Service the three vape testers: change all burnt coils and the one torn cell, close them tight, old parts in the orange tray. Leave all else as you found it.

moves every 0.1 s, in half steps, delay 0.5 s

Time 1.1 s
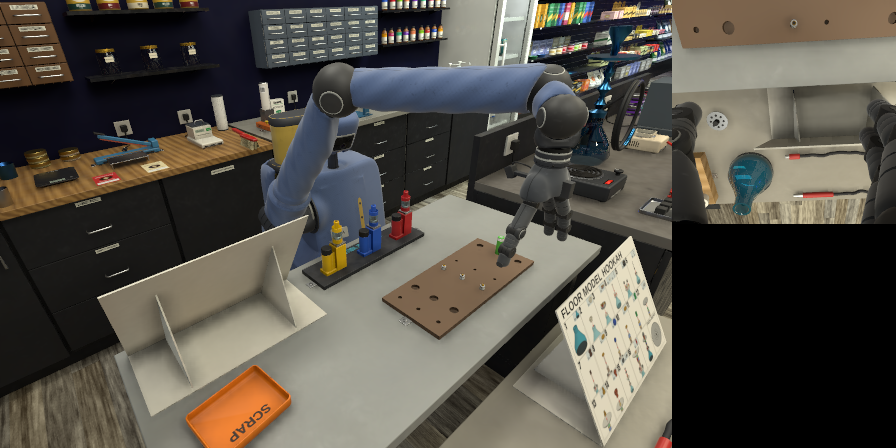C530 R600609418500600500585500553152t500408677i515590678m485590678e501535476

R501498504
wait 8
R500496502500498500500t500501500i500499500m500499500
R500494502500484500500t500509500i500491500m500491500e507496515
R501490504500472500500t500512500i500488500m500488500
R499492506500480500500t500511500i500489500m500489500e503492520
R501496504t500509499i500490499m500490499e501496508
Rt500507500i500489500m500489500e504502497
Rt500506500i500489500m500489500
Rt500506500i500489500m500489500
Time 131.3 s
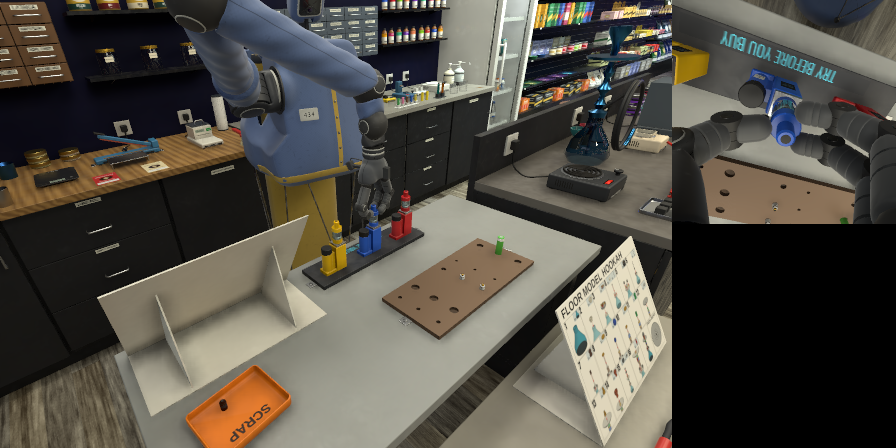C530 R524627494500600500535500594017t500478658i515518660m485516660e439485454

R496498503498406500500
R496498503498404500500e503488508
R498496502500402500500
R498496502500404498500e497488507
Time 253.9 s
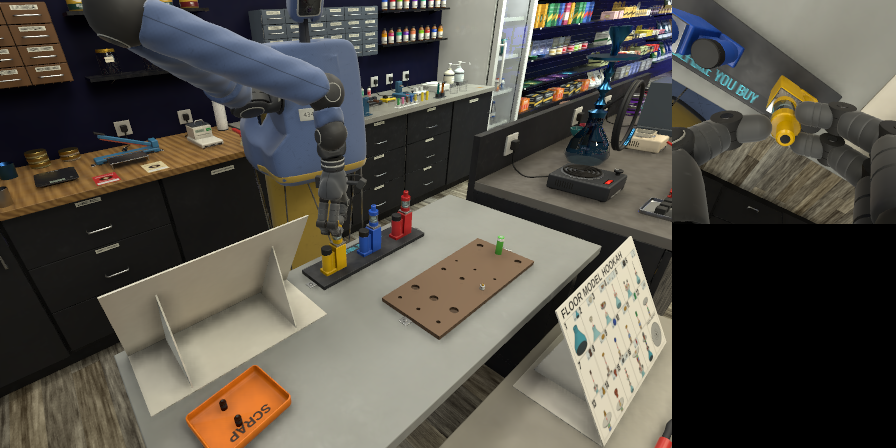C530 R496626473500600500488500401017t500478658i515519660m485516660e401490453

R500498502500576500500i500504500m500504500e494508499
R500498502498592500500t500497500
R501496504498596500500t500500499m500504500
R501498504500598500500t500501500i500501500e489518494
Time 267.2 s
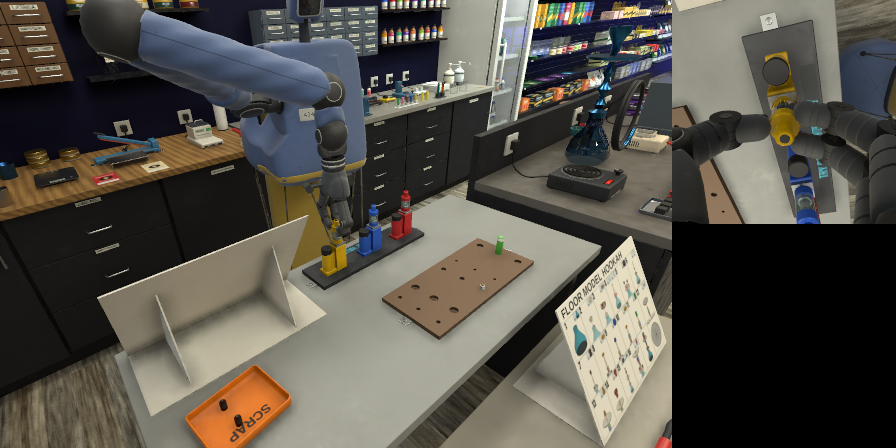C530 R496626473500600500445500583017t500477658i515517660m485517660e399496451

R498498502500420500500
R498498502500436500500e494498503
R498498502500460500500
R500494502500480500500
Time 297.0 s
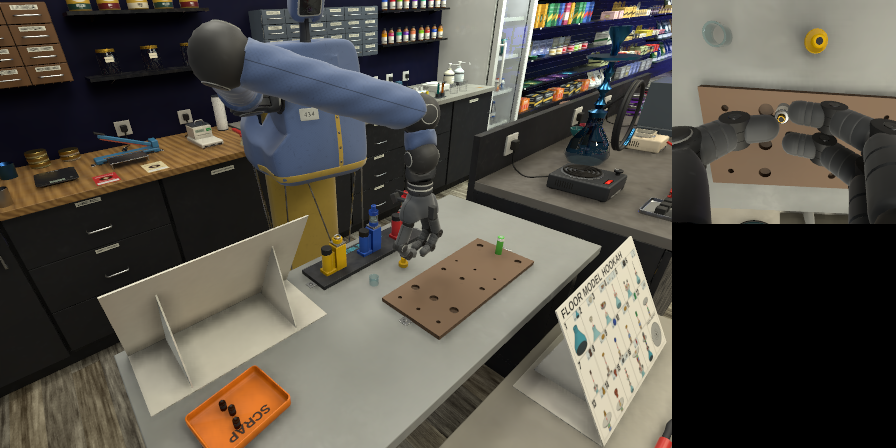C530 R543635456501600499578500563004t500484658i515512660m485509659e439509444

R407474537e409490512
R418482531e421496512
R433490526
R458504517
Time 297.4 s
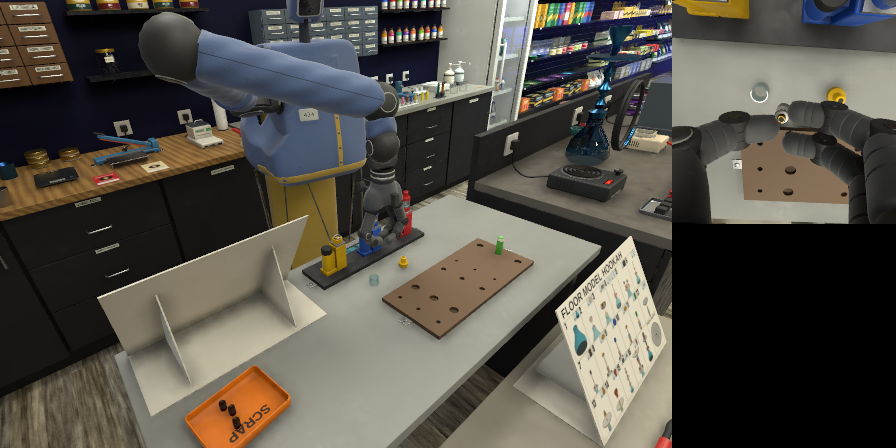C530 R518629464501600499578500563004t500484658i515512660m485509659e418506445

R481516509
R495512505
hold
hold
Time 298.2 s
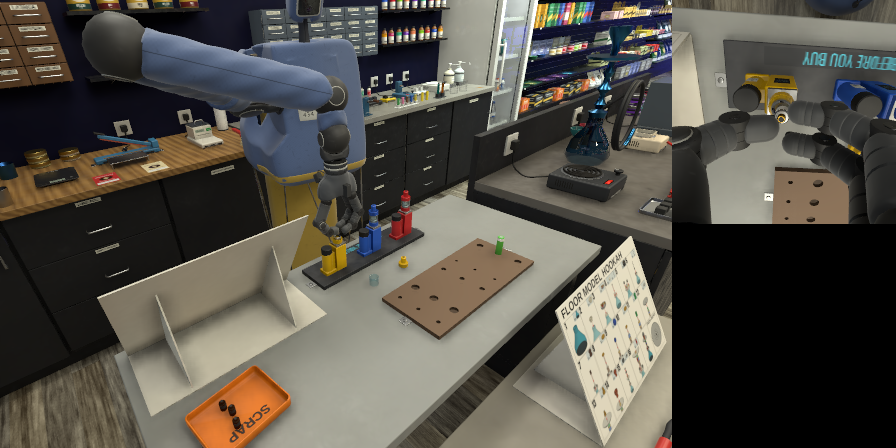C530 R498628472500600500578500563004t500484658i515512660m485509659e399505447

R500506502
R501504504
hold
hold
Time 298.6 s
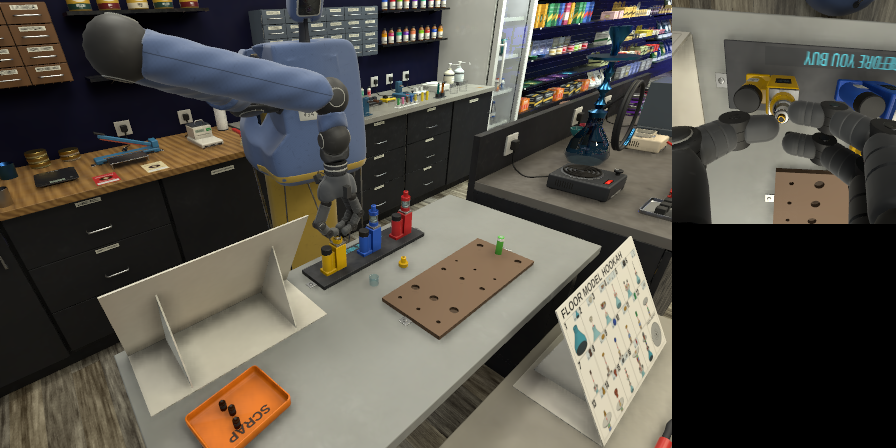C530 R498629471500600500578500562004t500484658i515512660m485509659e399506447

R500500502
hold
R500500502
R500502502
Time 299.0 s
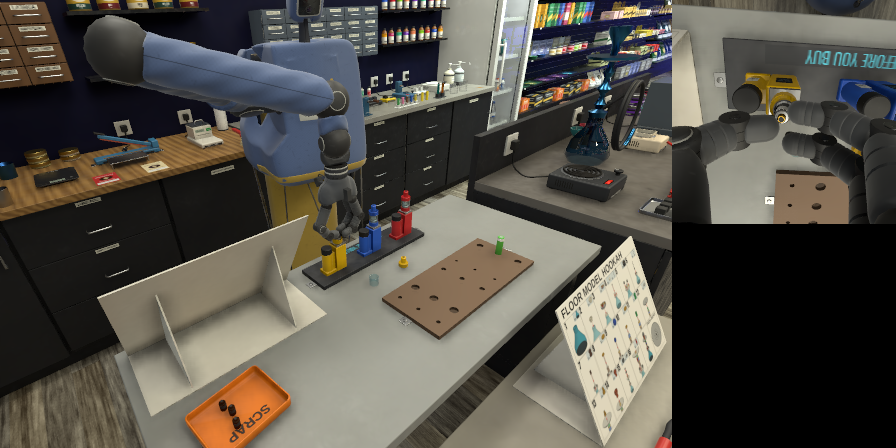C530 R498630471500600500578500563004t500484658i515512660m485509659e400507446

hold
hold
hold
Rt500501500
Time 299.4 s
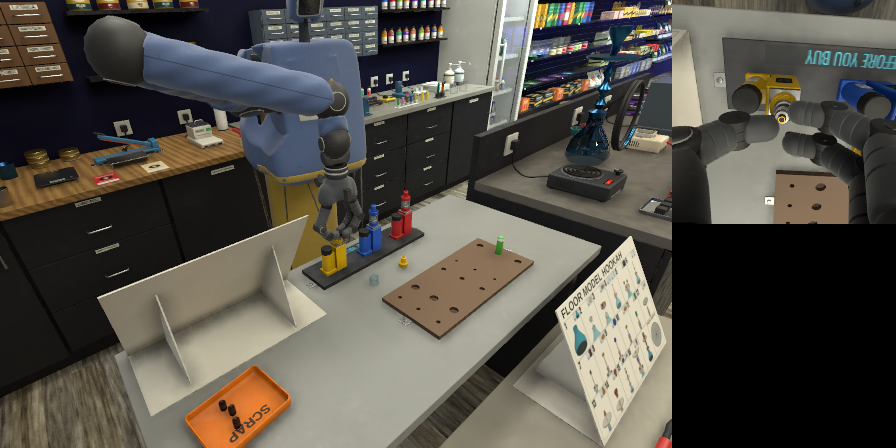C530 R498630471500600500578500563004t500484658i515512660m485509659e400507446

Rt500501500i500499499
Rt500499500i500501500m500501500
Rt500497500i500502500m500503500
Rt500496500i500504500m500504500
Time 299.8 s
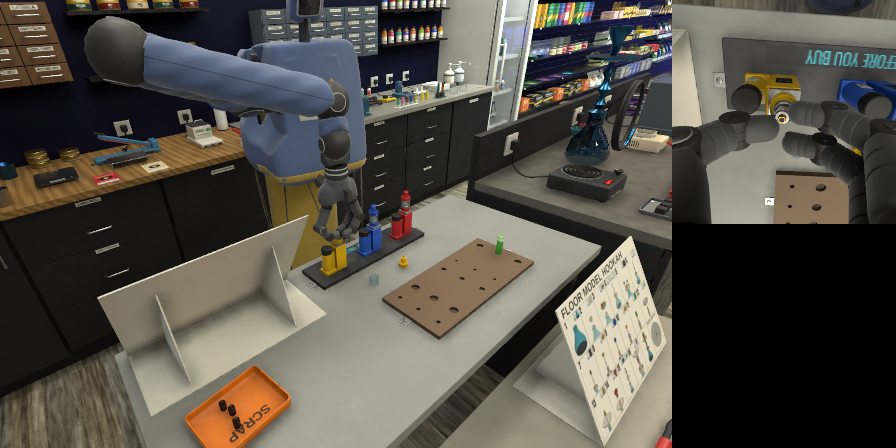C530 R498630471500600500578500563004t500484658i515512660m485509659e400508446

Rt500495500i500505500m500505500
Rt500496500i500507500m500508500
Ri500505500m500507501
hold
Rt500499501m500503501
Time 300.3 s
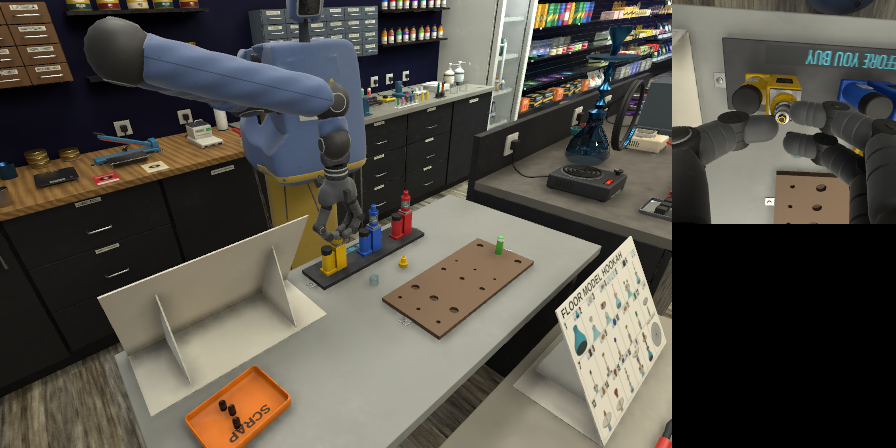C530 R498631471500600500578500563008t500482658i515515660m485512659e400508446

hold
hold
hold
hold
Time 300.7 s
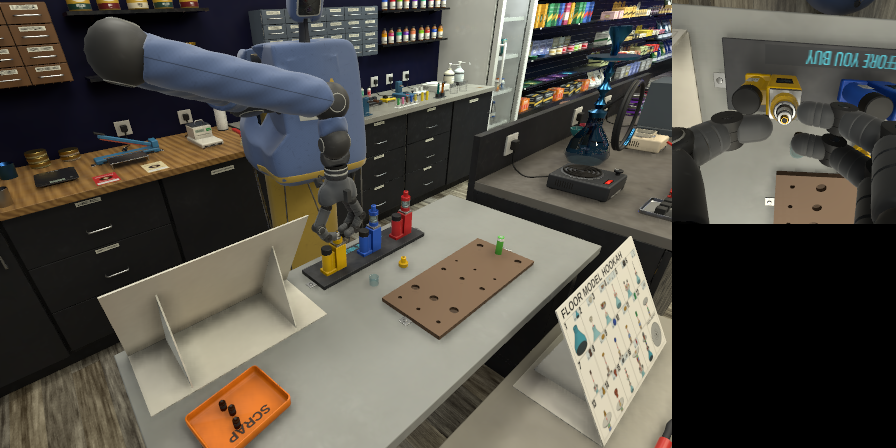C530 R498631471500600500578500563020t500478658i515521660m485520660e400508446

hold
R501496504
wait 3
R502482502
R502470502
R508470499
R517482493t500497500i500503500m500504500
R533508480t500492500i500508500m500508500e530502495
R545536470t500493500
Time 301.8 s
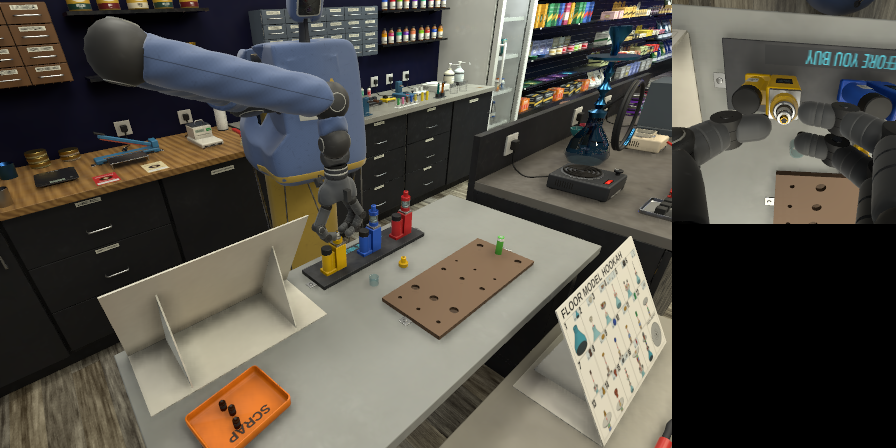C530 R498630471500600500578500563021t500478659i515521660m485520660e399507447

R556558462
R561570457
R559572457e560548481
R553568464e556544486
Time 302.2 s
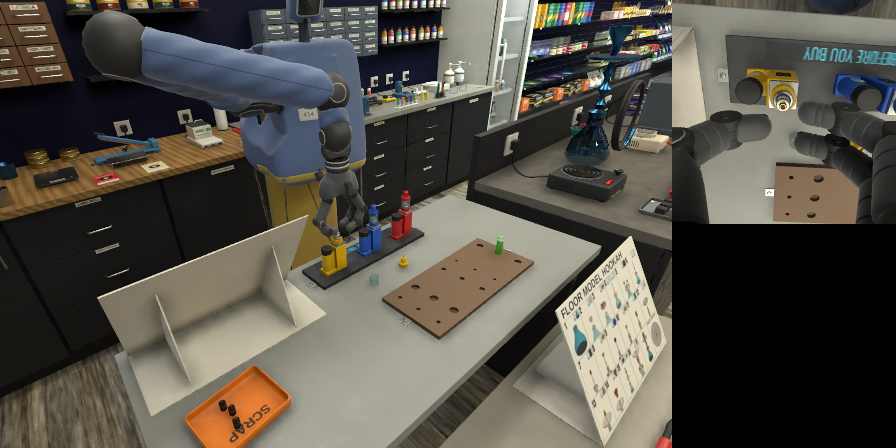C530 R500626469500600500578500563023t500476659i515522660m485522660e402505447

R539558477
R520546488
R507524495
R502506500
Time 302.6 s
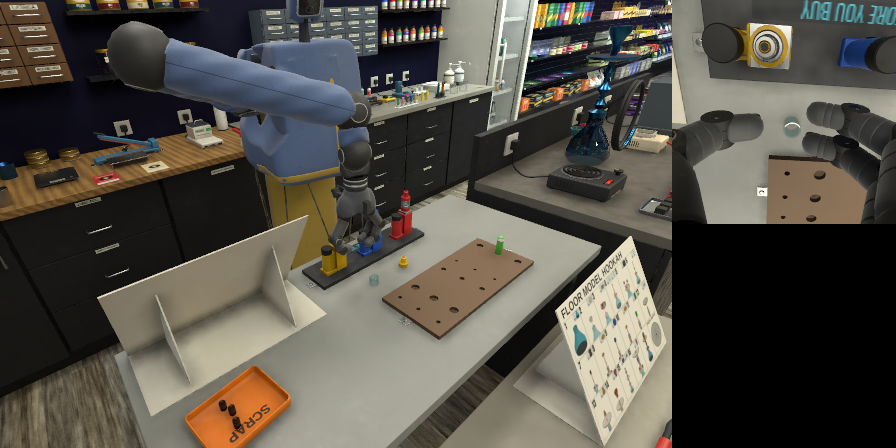C530 R512639460499600501578500563036t500470659i515529660m485528660e416514442

hold
hold
R505516505t500504500i500495500m500496500
R507532505t500503499i500498499m500498499
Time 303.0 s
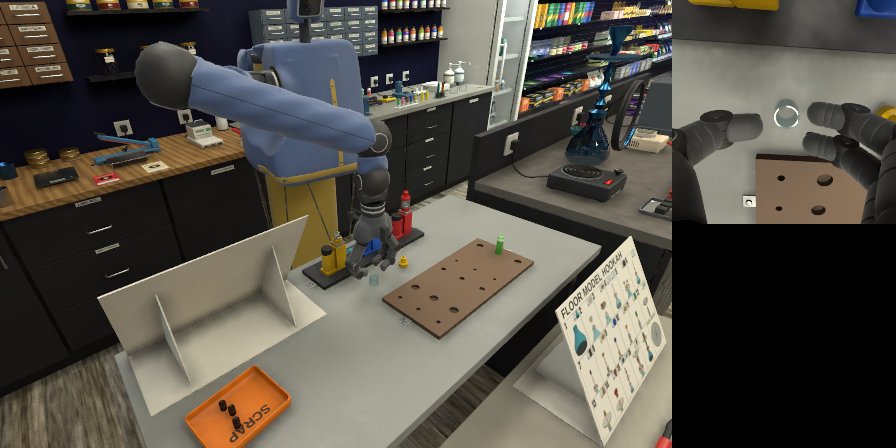C530 R519651455500600500578500563036t500470659i515529660m485528660e422520441

R505532503t500504500i500497500m500497500
R500520502498498500500t500501499i500499499
Rm500499500
R501498504500500500500t500499500i500499500
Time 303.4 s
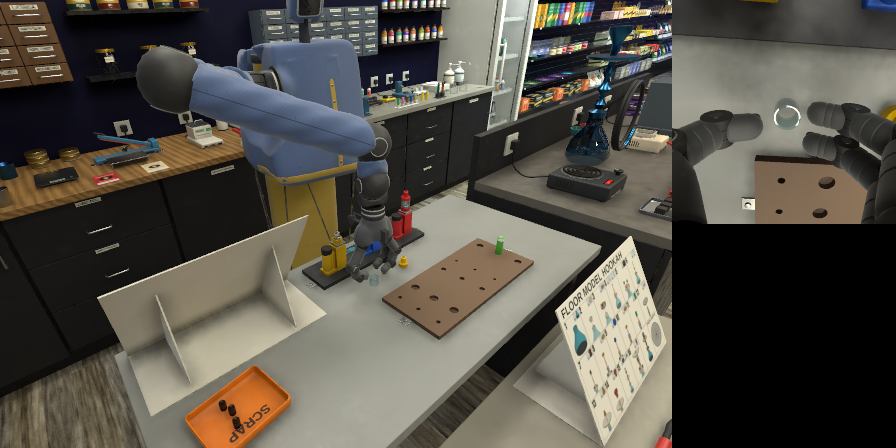C530 R520652455500600500578500563036t500470659i515529660m485528660e423521440

Rt500501500i500498500m500499499
Rt500500501i500500501m500499500
Rt500501500i500499500m500498500
Rt500504500i500495500m500496500
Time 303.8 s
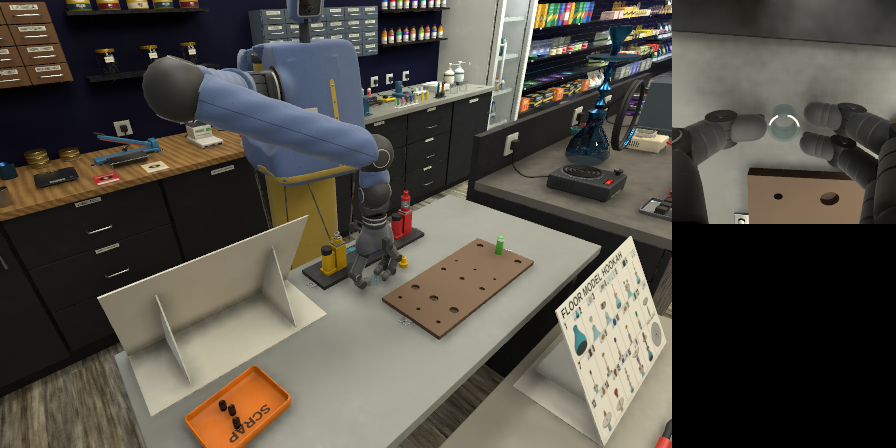C530 R520658455500600500577501563029t500474658i515525660m485525660e424525440

Ri500495500m500495500
Rt500504500i500495500
Rt500503500i500495500m500496500
Rt500498500i500499500m500495500
hold
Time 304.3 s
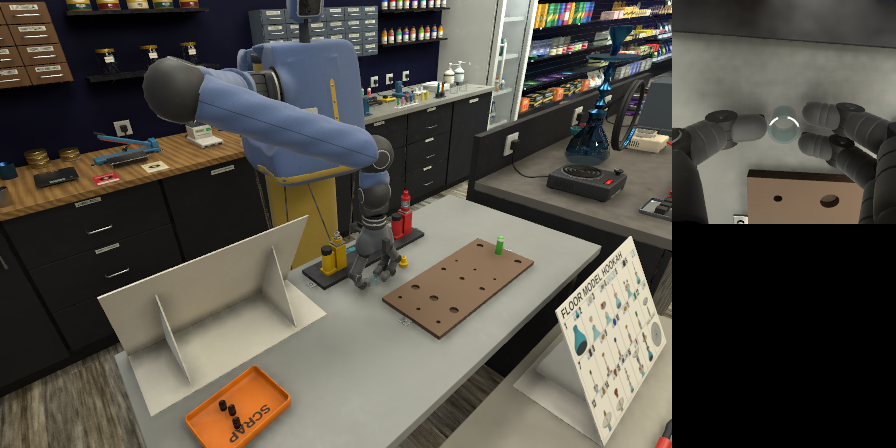C530 R520658455500600500578500563024t500476658i515522660m485522660e424525440

Rt500501499i500499499m500501500
Rt500503499i500498499m500501500
Rt500504499
hold
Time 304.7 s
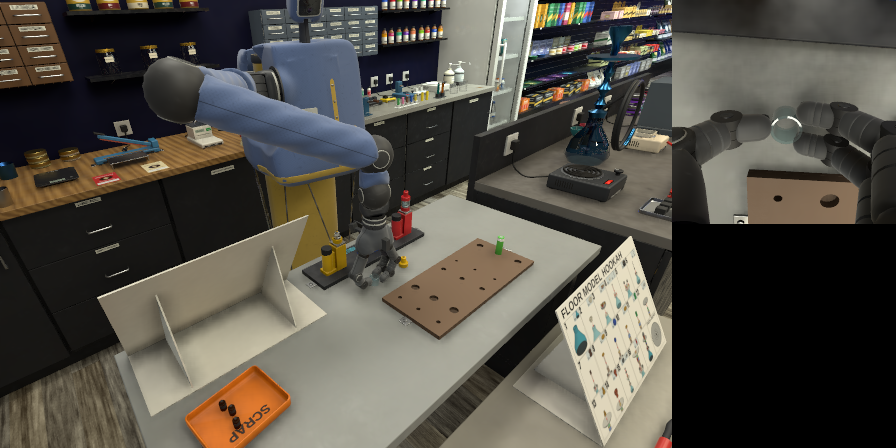C530 R520658455500600500578500563019t500478659i515519660m485518660e424525440

Rm500499500
hold
Rm500499499
R500496502
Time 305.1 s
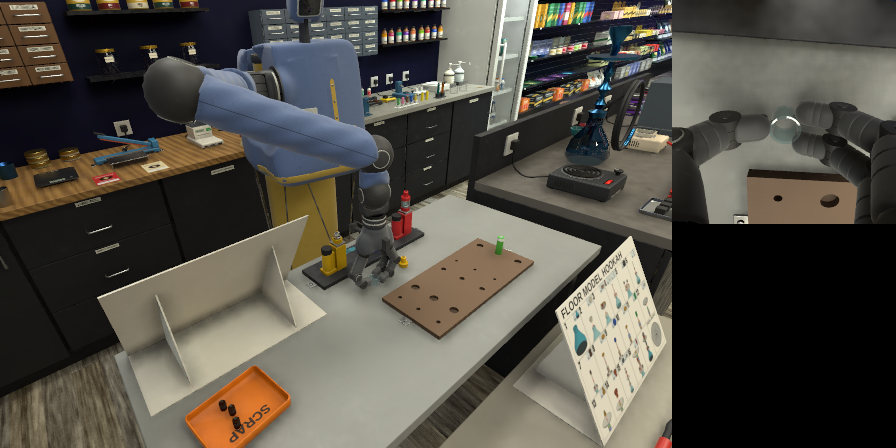C530 R520658455500600500578500563019t500478658i515519660m485518660e424525440

R500484502
R500468502e492480503
R503448504e489466506
R499434506e485462509
R484424515e471458511
R466420526e456454514
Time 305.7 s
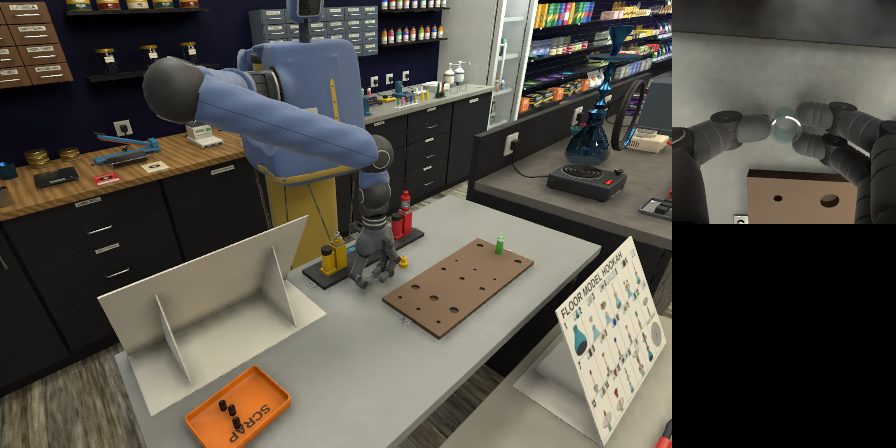C530 R520658455500600500578500563018t500478658i515519660m485518660e424524440

R450422539e440456515
R440426549e430460516
R434430552e428464519
R436434552e435466522
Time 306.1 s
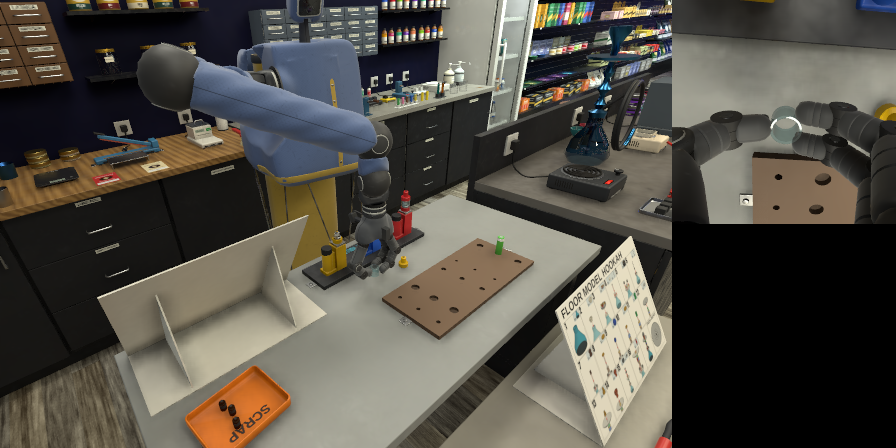C530 R520646456500600500578500563018t500478658i515519660m485518660e420515442

R447448544e442474518
R459464534e459468519
R476490523e482470515
R488510512e497484507
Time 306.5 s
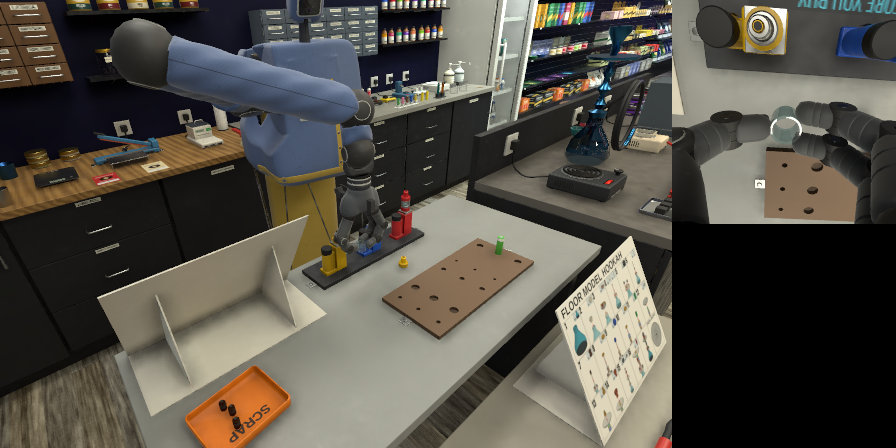C530 R508630464501600499578500563018t500478658i515519660m485518660e406506446

R495514507e498498500
hold
hold
hold
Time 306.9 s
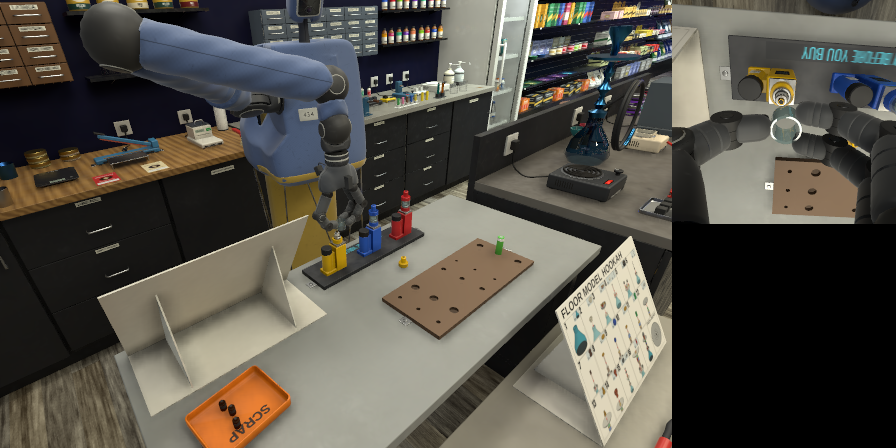C530 R497621472500600499578500563018t500478658i515519660m485518660e398498450

R500512502
R500528502
R500528502
R500518502
